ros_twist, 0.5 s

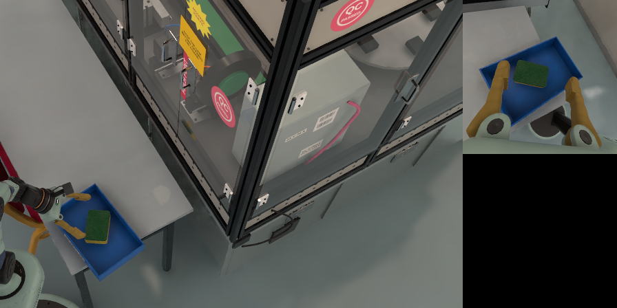R 273 -159 137, 9 -72 -69, -99 -13 0, 100. Camera -408 -504 1963, 47 -2 -88, 16 -98 10

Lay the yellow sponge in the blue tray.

finished: true
